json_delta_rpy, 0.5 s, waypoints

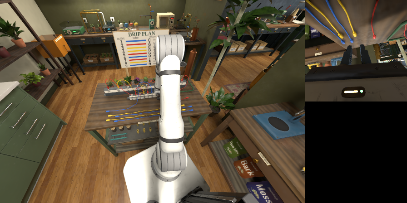R 407 -327 82, -22 -71 -66, 92 -38 10, 20. Base. Head -26 49. Camera -6 115 719, 59 -29 -75, -45 -90 0

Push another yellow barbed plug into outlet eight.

{"arm": {"position": {"x": -2.4, "y": 2.5, "z": -21.7}, "rotation": {"roll": 0.4, "pitch": 5.9, "yaw": 5.4}}, "base": {"forward": 0.3, "left": 0.0, "turn_left": 0.0}}
